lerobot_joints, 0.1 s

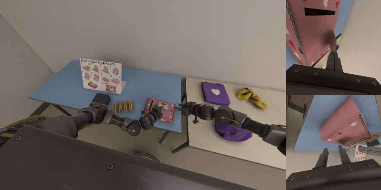R joints 55 46 -89 101 -18 -18 68, 557 -158 138, 47 57 -67, -77 64 0, 34. L joints 41 15 -104 98 49 -49 -43, 515 -40 141, 81 -42 -40, 42 -4 91, 0. Torso joints 825. Base. Camera 124 17 774, 60 14 -79, 23 -97 0
{"right_j1.pos": 55.0, "right_j2.pos": 46.0, "right_j3.pos": -89.0, "right_j4.pos": 101.2, "right_j5.pos": -17.8, "right_j6.pos": -17.9, "right_j7.pos": 68.3, "right_grip.pos": 31, "left_j1.pos": 40.7, "left_j2.pos": 15.2, "left_j3.pos": -103.7, "left_j4.pos": 97.7, "left_j5.pos": 49.2, "left_j6.pos": -49.1, "left_j7.pos": -42.7, "left_grip.pos": 0, "t1.pos": 825.3, "forward.pos": 0.0, "left.pos": 0.0, "turn_left.pos": 0.0}

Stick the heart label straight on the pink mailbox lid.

{"right_j1.pos": 57.7, "right_j2.pos": 41.7, "right_j3.pos": -89.6, "right_j4.pos": 99.1, "right_j5.pos": -23.0, "right_j6.pos": -18.7, "right_j7.pos": 70.2, "right_grip.pos": 31, "left_j1.pos": 39.6, "left_j2.pos": 15.1, "left_j3.pos": -104.4, "left_j4.pos": 96.5, "left_j5.pos": 49.9, "left_j6.pos": -47.5, "left_j7.pos": -42.9, "left_grip.pos": 0, "t1.pos": 825.1, "forward.pos": 0.1, "left.pos": 0.0, "turn_left.pos": 0.0}
